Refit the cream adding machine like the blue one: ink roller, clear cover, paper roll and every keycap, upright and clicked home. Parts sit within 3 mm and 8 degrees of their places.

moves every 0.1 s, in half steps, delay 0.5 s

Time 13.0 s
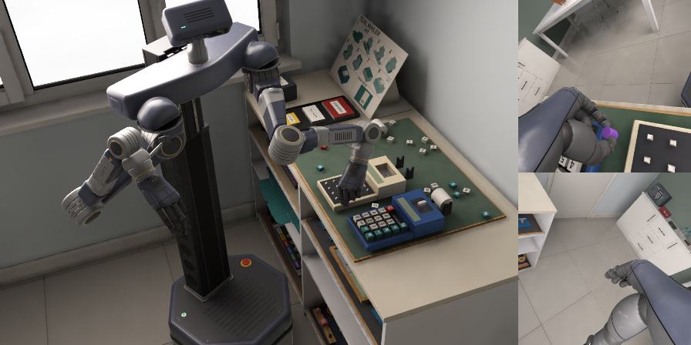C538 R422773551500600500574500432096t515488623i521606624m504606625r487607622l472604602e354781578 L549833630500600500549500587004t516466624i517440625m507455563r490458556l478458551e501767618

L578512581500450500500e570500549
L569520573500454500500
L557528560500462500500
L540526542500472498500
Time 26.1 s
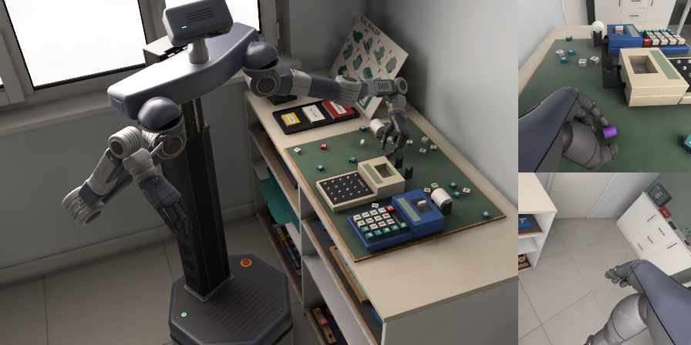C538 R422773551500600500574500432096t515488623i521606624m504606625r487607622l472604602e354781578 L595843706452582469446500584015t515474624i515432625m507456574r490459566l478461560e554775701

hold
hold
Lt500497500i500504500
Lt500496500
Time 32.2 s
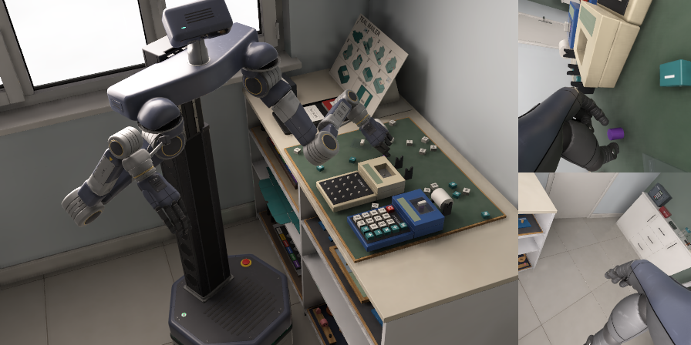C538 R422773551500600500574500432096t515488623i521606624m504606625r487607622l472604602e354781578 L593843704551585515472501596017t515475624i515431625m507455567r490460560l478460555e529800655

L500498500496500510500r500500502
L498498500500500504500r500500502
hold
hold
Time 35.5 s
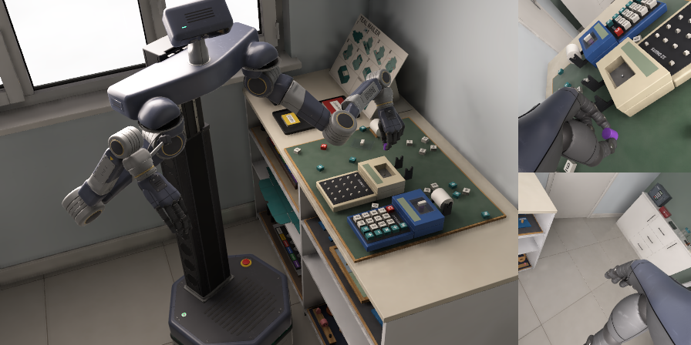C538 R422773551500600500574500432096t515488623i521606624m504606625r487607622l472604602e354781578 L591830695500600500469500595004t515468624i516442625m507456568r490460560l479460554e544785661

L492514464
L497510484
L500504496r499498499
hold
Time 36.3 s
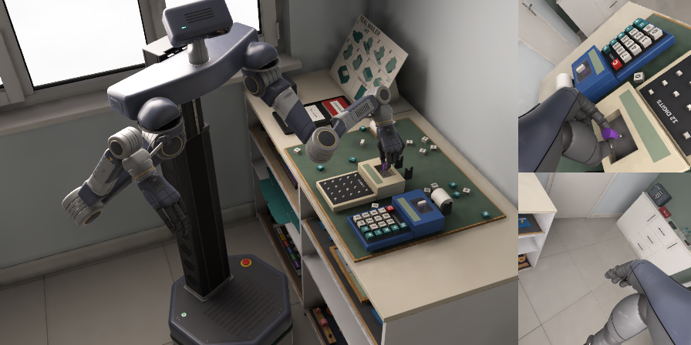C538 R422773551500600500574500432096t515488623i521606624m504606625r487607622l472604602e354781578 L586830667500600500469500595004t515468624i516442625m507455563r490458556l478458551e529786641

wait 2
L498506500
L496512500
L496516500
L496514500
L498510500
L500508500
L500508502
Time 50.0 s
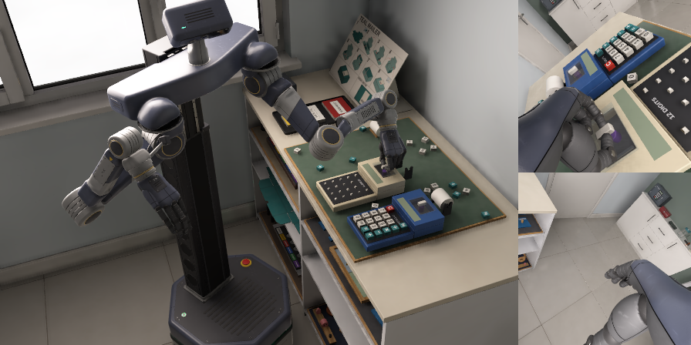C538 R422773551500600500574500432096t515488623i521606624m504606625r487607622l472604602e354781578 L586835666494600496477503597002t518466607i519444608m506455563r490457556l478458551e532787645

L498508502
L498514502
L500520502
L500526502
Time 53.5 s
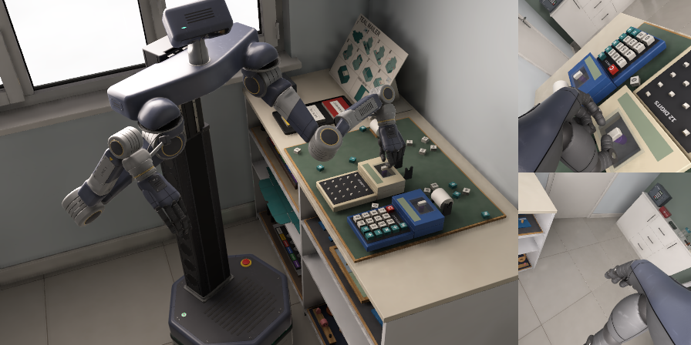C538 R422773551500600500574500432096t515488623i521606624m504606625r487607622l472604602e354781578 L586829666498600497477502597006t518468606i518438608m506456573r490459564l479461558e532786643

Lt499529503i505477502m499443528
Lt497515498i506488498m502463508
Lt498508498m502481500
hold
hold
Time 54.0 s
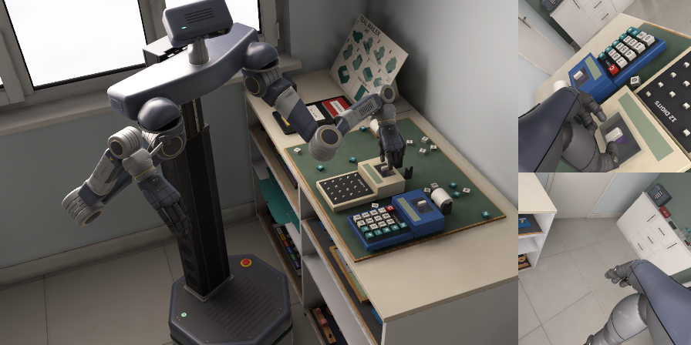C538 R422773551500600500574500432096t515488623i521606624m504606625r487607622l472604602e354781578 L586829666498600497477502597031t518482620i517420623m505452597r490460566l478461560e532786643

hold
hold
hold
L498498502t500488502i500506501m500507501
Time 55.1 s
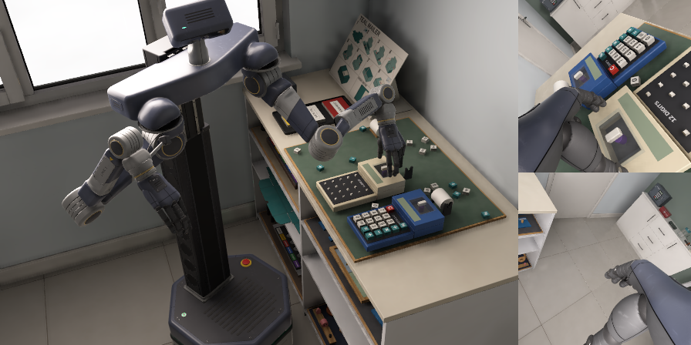C538 R422773551500600500574500432096t515488623i521606624m504606625r487607622l472604602e354781578 L586829666498600497477502597094t515507624i524398625m507398625r490460566l478461560e532786643

L509500616502430500500t500489499i499507500m500507499r500500498l501500498e527492529
L509500614502430500500t500499500i500501500m500501500r500500501l501500500e527488531
L509500614502430500500t500505500m500500501r500500501e527486531
L509500614502430502500i500498500m500498501l500500501e525488531
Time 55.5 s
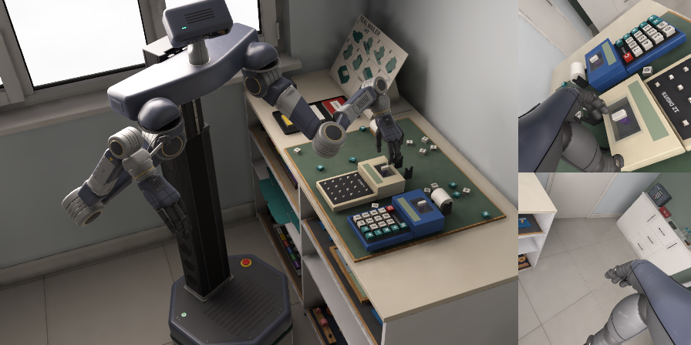C538 R422773551500600500574500432096t515488623i521606624m504606625r487607622l472604602e354781578 L587826676499600497458502591063t515492624i524414625m506414625r490460566l478461560e535784645

L509500616502430502500e523488531
L509504614504432500500e521488531
L509518606504436500500e517494529
L508530592502442500500
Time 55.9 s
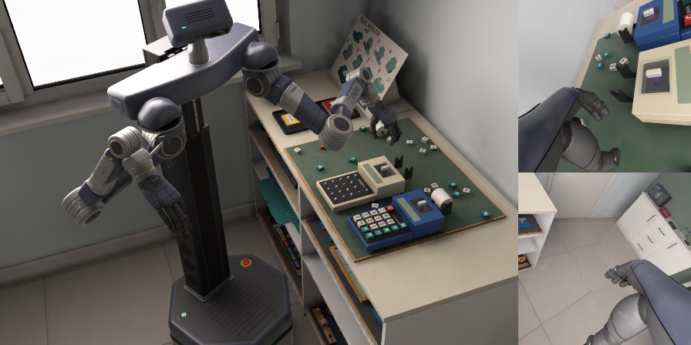C538 R422773551500600500574500432096t515488623i521606624m504606625r487607622l472604602e354781578 L589826703500600498415502553049t515482624i523418625m506418625r490460565l479461559e542781652

L505538566502458500500
L504540542502474500500
L503530520502488500500
L500516506
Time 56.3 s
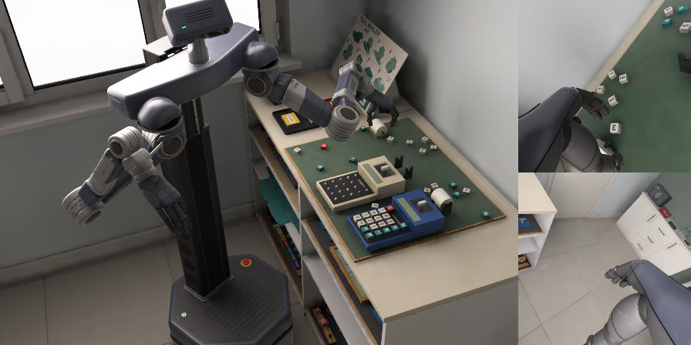C538 R422773551500600500574500432096t515488623i521606624m504606625r487607622l472604602e354781578 L591826728500600499400500503059t515490624i523416625m506416626r490460566l479461560e547778660

hold
hold
L498500500
hold
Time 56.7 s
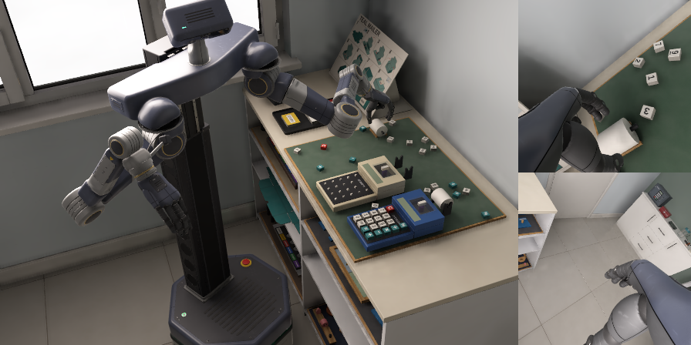C538 R422773551500600500574500432096t515488623i521606624m504606625r487607622l472604602e354781578 L592834743500600499404500471059t515490624i523416625m506416626r490460566l479461560e549780665

hold
hold
hold
L498500500
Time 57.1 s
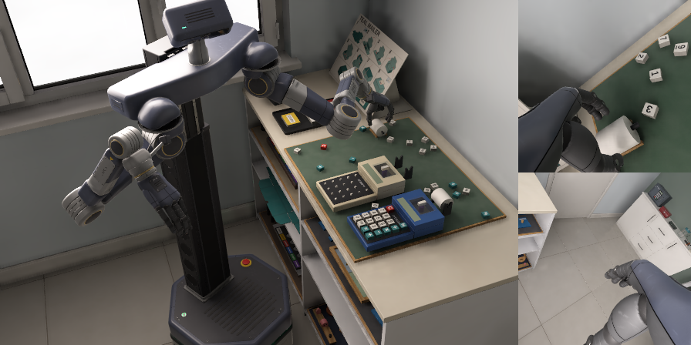C538 R422773551500600500574500432096t515488623i521606624m504606625r487607622l472604602e354781578 L593836744500600500405500469059t515490624i523416625m506416626r490460566l479461560e548781665

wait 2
L500516500t500494500i500504500m500505500
L502530500i500505500
L502528502t500494500i500505500m500505500e498506502
L502518502t500496500i500505500m500506500
L500510502t500496500i500505500m500506500
Lt500501500i500505500m500506500
Li500505500m500506500
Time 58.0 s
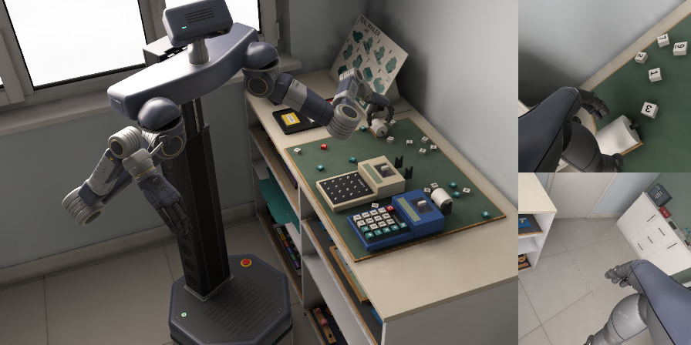C538 R422773551500600500574500432096t515488623i521606624m504606625r487607622l472604602e354781578 L593837743500600500405500469058t515490624i523417625m506417626r490460566l479461560e548782665

L500500500t499500500i501500500m500501499
L498492500t500492500i500501500m500503499r500500499l500500499
L498482498t501485498i500504499m500505498r500500497l500500497
L500466490t501482498i499507499m500508498l501500497
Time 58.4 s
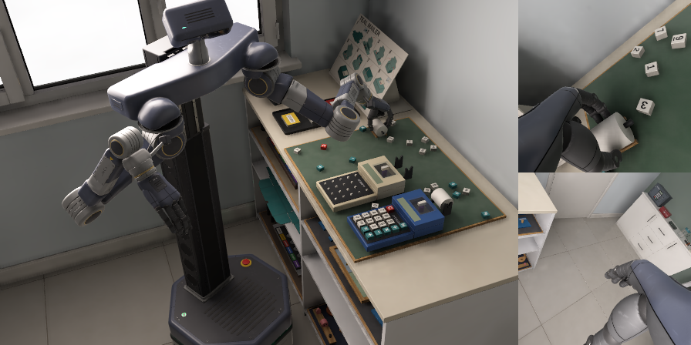C538 R422773551500600500574500432096t515488623i521606624m504606625r487607622l472604602e354781578 L593842743500600500405500469046t515485624i523424625m506424626r490460566l479461560e548783665

L503450476t501484497i499508498r500500497
L506442450t501484497i499509498m499510497r500500497l501499497e494468452
L509442430
L510442413r500500497
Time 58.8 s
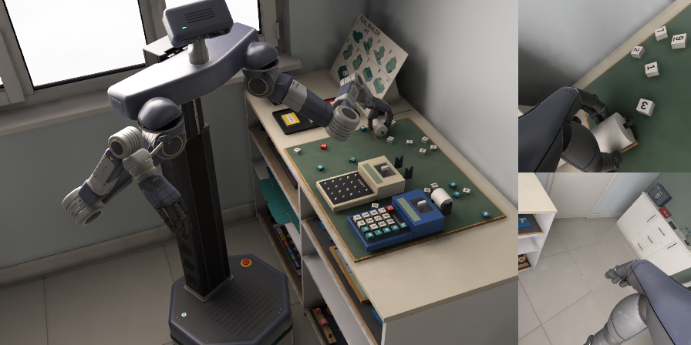C538 R422773551500600500574500432096t515488623i521606624m504606625r487607622l472604602e354781578 L593842743500600500405500469045t515486624i524425625m506426626r490460566l479461560e548783665

L512442405t501483497m500509498r500500497l500500498
L512452403498498500500e457464424
L512466403r500499497l500500498
L512482403
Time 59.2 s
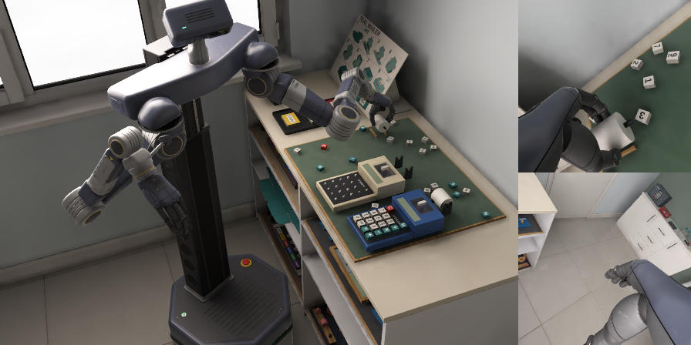C538 R422773551500600500574500432096t515488623i521606624m504606625r487607622l472604602e354781578 L594832737500600500405500469042t515483624i524426625m507426625r490460562l479461556e547779659

L514494405
L514498405r499499499l500499499e442490450
L514500403e444486456
L512502405
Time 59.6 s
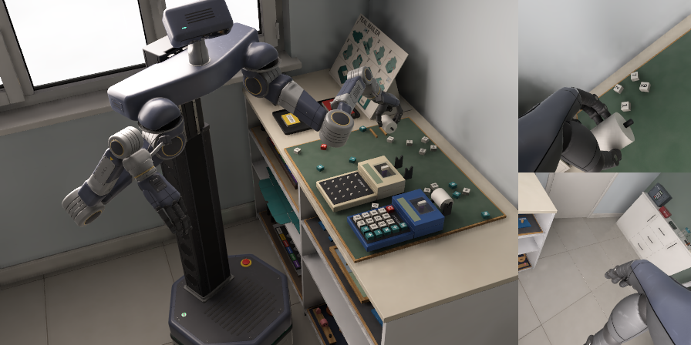C538 R422773551500600500574500432096t515488623i521606624m504606625r487607622l472604602e354781578 L597821717501600500405501469042t515484624i524427625m506427625r490460559l479460553e539772643

L510506411500500502500r500498499l500499499
L509518428
L508532450
L505540474
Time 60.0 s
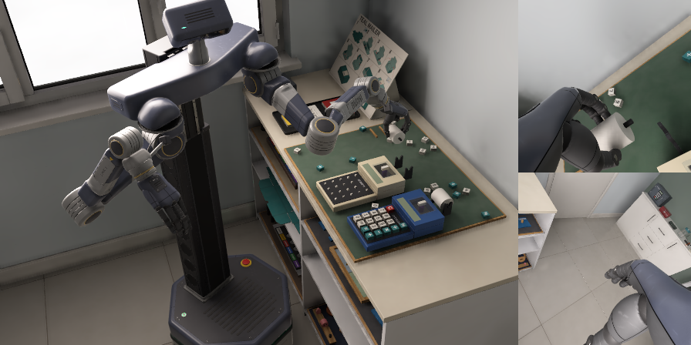C538 R422773551500600500574500432096t515488623i521606624m504606625r487607622l472604602e354781578 L600818696501600500405500468042t515484624i524427625m506427626r490459557l479460552e527770630

L502540490e492514500
L500528498
L498514500
hold
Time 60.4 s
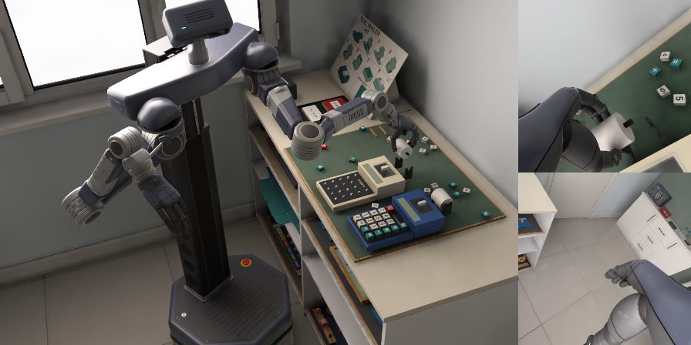C538 R422773551500600500574500432096t515488623i521606624m504606625r487607622l472604602e354781578 L602820676500600500405500468042t515484624i524427625m506427626r490457556l478458551e516769624

L500500504
hold
hold
hold
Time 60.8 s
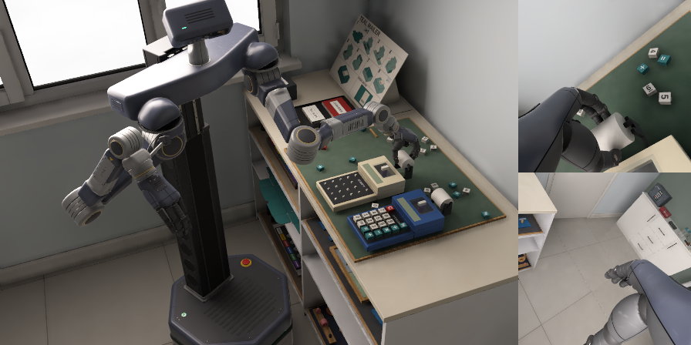C538 R422773551500600500574500432096t515488623i521606624m504606625r487607622l472604602e354781578 L603828672500600500405500468042t515484624i524427625m506427626r490457556l478458551e514772624

hold
hold
hold
L500498504
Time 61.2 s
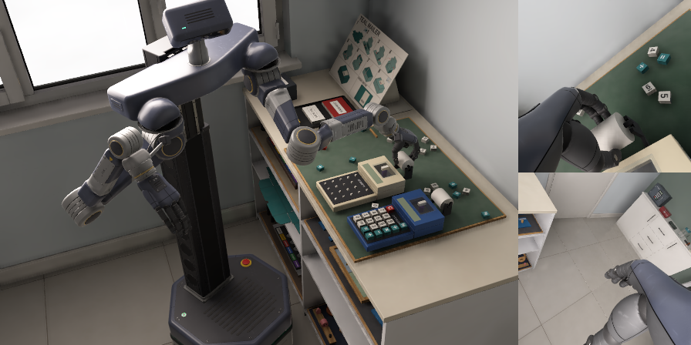C538 R422773551500600500574500432096t515488623i521606624m504606625r487607622l472604602e354781578 L603829672500600500405500468042t515484624i524427625m506427626r490457556l478458551e514773624

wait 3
L500506500
L500514500
L500514502
L500510502
L498508502
L498508502
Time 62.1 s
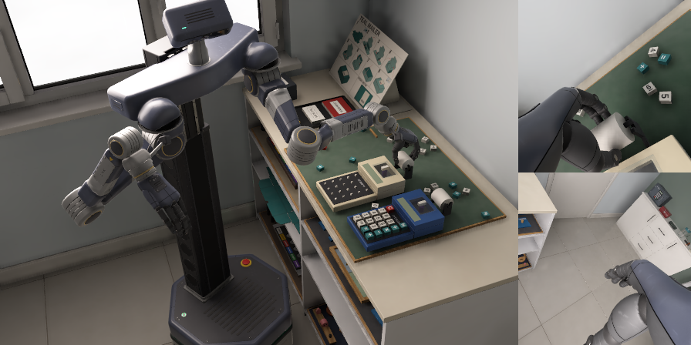C538 R422773551500600500574500432096t515488623i521606624m504606625r487607622l472604602e354781578 L603829673500600500405500468042t515484624i524427625m506427626r490457556l478458551e514773624

L498506502
L500506502
hold
hold
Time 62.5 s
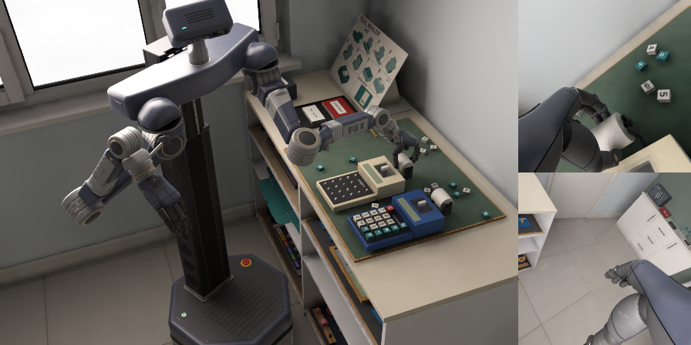C538 R422773551500600500574500432096t515488623i521606624m504606625r487607622l472604602e354781578 L603832672500600500405500468042t515484624i524427625m506427626r490457556l478458551e514774624

hold
Lt500487498i500506499m500507498
L498502502t500496500i500502500m500502500
L498498502t500501500i500499500m500499500
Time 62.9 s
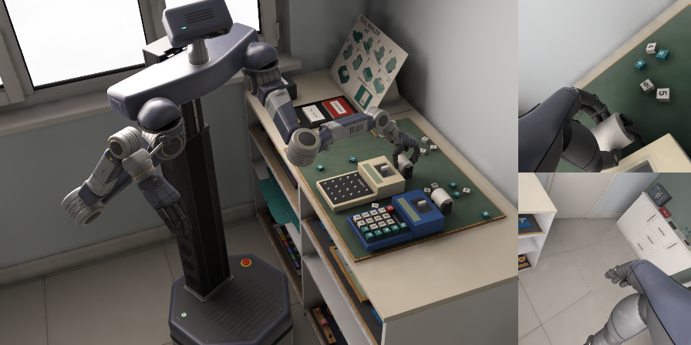C538 R422773551500600500574500432096t515488623i521606624m504606625r487607622l472604602e354781578 L603833672500600500405500469042t515484624i524427625m506427626r490457556l478458551e513775625

L498494502t500502500i500498500m500498500
L500486502t500503500i500497500m500497500
L500474502t500504500i500496500m500496500
L498464502t500502500m500495500r500501502l500501501
L498460502t501500500i500497500r500502504l500502504e502474492
L500468502t500499500r500503505l501503504
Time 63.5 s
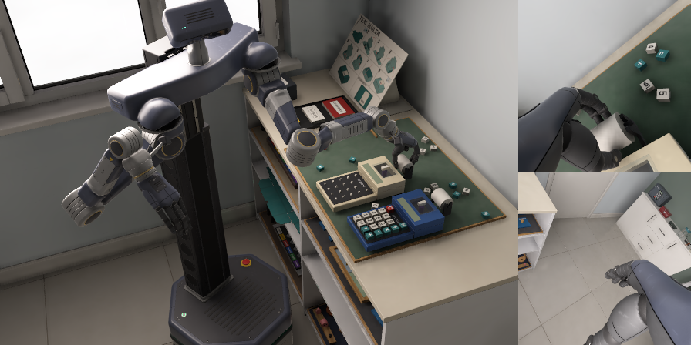C538 R422773551500600500574500432096t515488623i521606624m504606625r487607622l472604602e354781578 L603832672500600500405500468045t515485624i524425625m507425626r490457556l478458551e513775625

L500480502r500501506l501501505
L500490504t500499500
Lr500500504l500500502
Ll500500502
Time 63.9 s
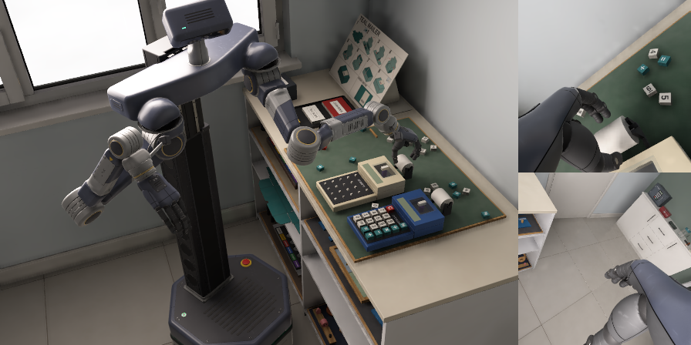C538 R422773551500600500574500432096t515488623i521606624m504606625r487607622l472604602e354781578 L603826672500600500405500468052t515488624i524421625m507421626r490458557l478459551e514773624

Lr500500502
Li500499500
Lt500503500i499496501m499505498r500500501
Lt500510501i497487502m498522487
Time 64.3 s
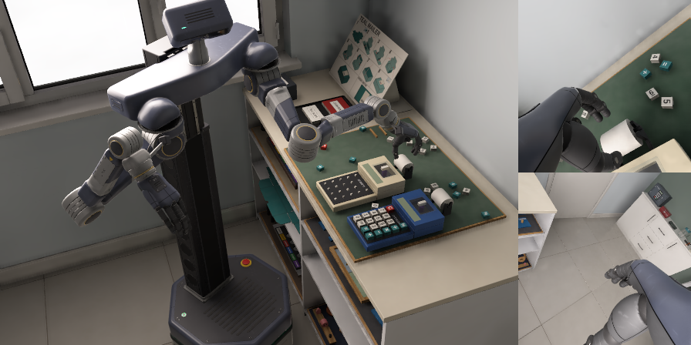C538 R422773551500600500574500432096t515488623i521606624m504606625r487607622l472604602e354781578 L603823672500600500405500468052t515487624i524420625m507419626r490459563l479460557e514770623

Lt500519500i495480500m499534468l501500501
Lt500521499i494480498m500530460
Lt500516498i494487497m501515467
hold
Lm501502493
Lm501500495
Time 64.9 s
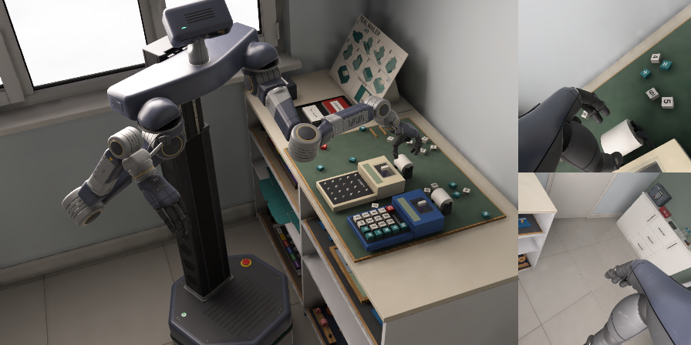C538 R422773551500600500574500432096t515488623i521606624m504606625r487607622l472604602e354781578 L603823672500600500405500468054t515490625i523415626m506427622r490460566l478461558e514770623

Lt500492501i500504501m500500495
L500500506500498500500t500484501i500512501m500499497
L498500510500496500500t500484499i500512501
L499500518500494498500t500488494i500509499
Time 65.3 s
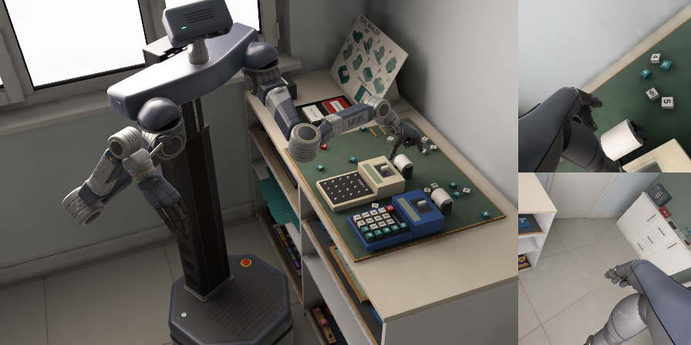C538 R422773551500600500574500432096t515488623i521606624m504606625r487607622l472604602e354781578 L603823672500600500405500468071t515511623i516394624m506457580r490460566l479461559e514770623

L499500526500492498500t500488486i499510489
L498500536500490500500t501490485i500512484
L498500546500486500500t501490488i501511484
L499504558500482500500t501495494i502510491
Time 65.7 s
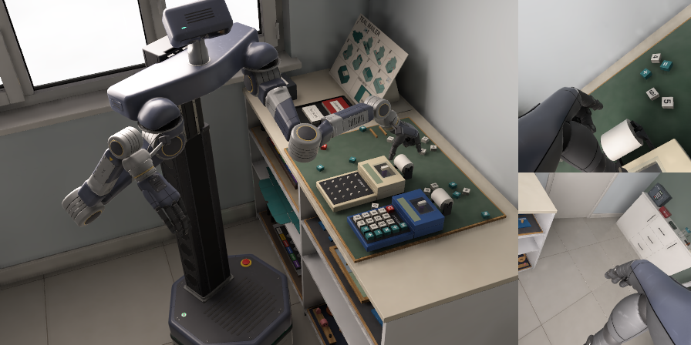C538 R422773551500600500574500432096t515488623i521606624m504606625r487607622l472604602e354781578 L603823672500600500405500468065t515508624i515399625m506457575r490460566l479461559e514770623

L497508568500478500500t500497498i501503497e531500517
L497514572498478500500t500495499i500504499
L497518574500476500500t500498499i500501499
L495526576500476500500t500496499i500504499m500500498r500500498l500500499
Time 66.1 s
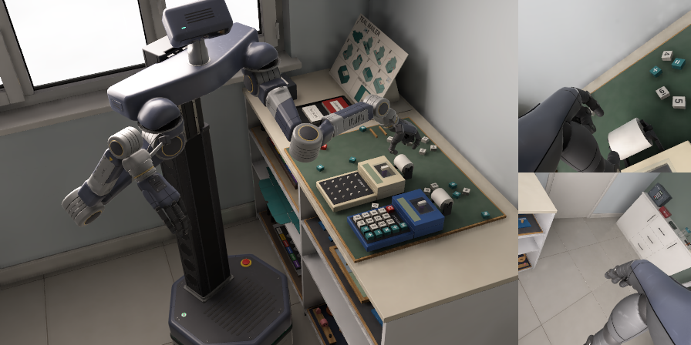C538 R422773551500600500574500432096t515488623i521606624m504606625r487607622l472604602e354781578 L603823678500600500407500462035t516487612i515418616m506457575r490460566l479461559e516770624

L495532576500476500500t500501500i500501500m500500499r500501500l500500501
L497538574500476500500t500499500i500503500m500500499r500500499l500500499e533516533
L497540574500476500500t500500501i500501501m500500501r500500501l500500501e534514535
L497542574500476500500t500499500i500503500e532518537
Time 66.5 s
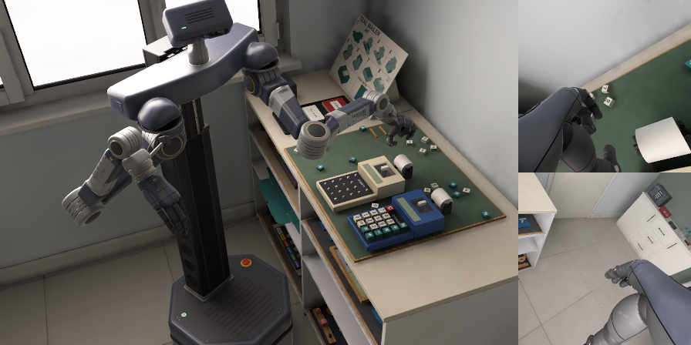C538 R422773551500600500574500432096t515488623i521606624m504606625r487607622l472604602e354781578 L603824689500600500413500451026t516482607i517425608m506457575r490460566l479461559e522771628

L497542570500478500500t501495499i501506499m500500498r500499498l500500498e530520539
L497536560500482500500t500499500i500499500m500500501r500500501l500501500e524518535
L496532550502484500500m500500501r500500501e517516529
L498526538502488500500l500500501
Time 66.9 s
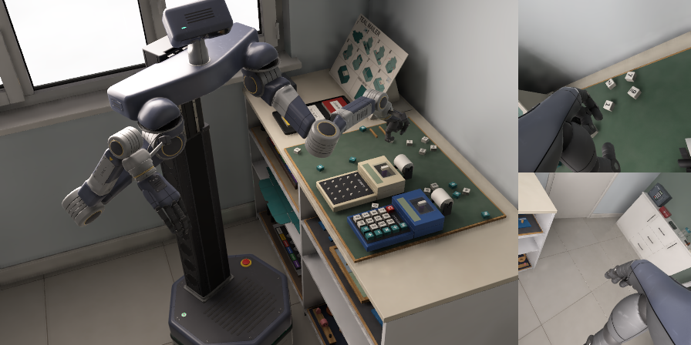C538 R422773551500600500574500432096t515488623i521606624m504606625r487607622l472604602e354781578 L602831707500600500425500434021t516479606i517428607m506456573r490460566l479461559e530774634

L497518528500490500500
L499512518
L499508512500496498500
hold
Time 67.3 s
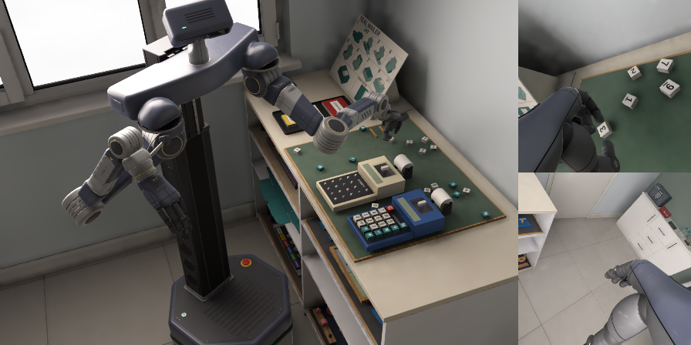C538 R422773551500600500574500432096t515488623i521606624m504606625r487607622l472604602e354781578 L602839721500600499436499424016t517476606i517433607m506456573r490459565l479461558e536778643

hold
hold
hold
L500508500t501496500i500504500
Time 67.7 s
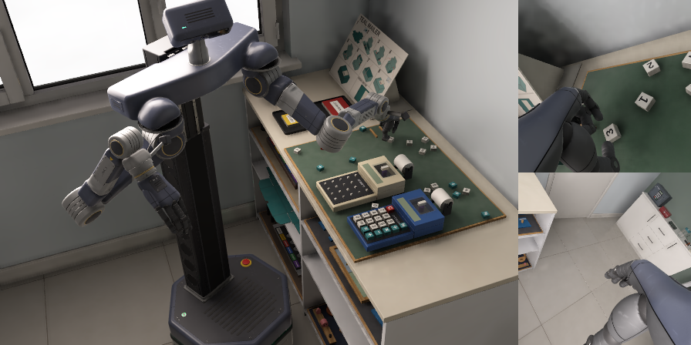C538 R422773551500600500574500432096t515488623i521606624m504606625r487607622l472604602e354781578 L601845728500600500443500418019t516477606i517429607m506456575r490460566l478461559e539780647

L500516500t501495500i500505500
L500516500
L500512502i501505500
Li500505500
Lt500499500
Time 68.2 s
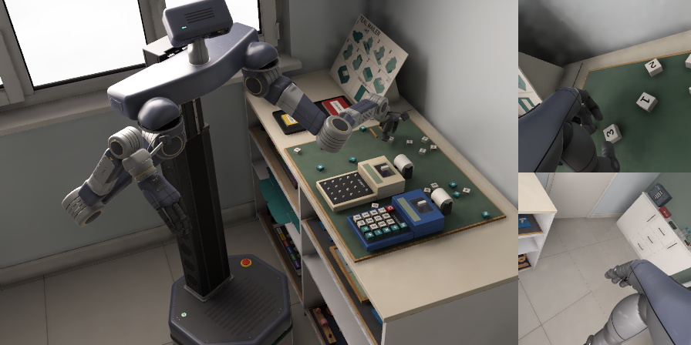C538 R422773551500600500574500432096t515488623i521606624m504606625r487607622l472604602e354781578 L601845729500600500443500417019t516477606i517429607m506456575r490460566l478461559e539781648

Lt500498500i500505500
Lt500497500i500505500
Lt500498500i500501500
L498498500t500498498i500503498m500500499r500500499
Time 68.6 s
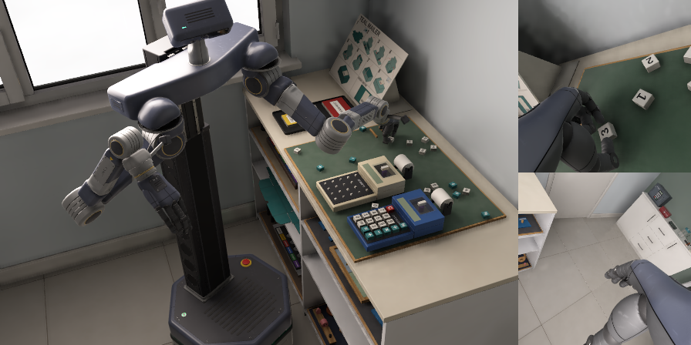C538 R422773551500600500574500432096t515488623i521606624m504606625r487607622l472604602e354781578 L601849729500600500443500418012t517472606i517434608m506456575r490460566l478461559e538782648

L498494500t501494497i501506496m500500497r500500497l501500498
L498488498500502500500t501492496i502508495
L492476490500510500500m500500497r500500497l501499497
L483464479500520500500t500491496i502510495m500500497r500500497
L466458457500534500500m500500497r500500497l501500498e470490459
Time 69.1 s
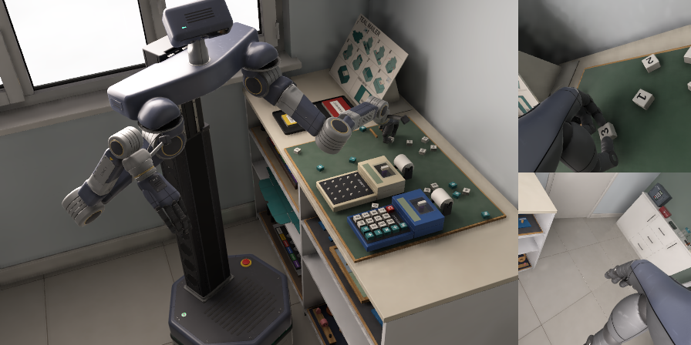C538 R422773551500600500574500432096t515488623i521606624m504606625r487607622l472604602e354781578 L601849729500600500443500418008t517471607i518438608m506457575r490460566l478461559e538783648

L451456436500550500500m500500497r500500497l500500498
L443456422500562500500
L440458417500570500500m500500497r500500497l500500498
L438462413498572500500e439526473
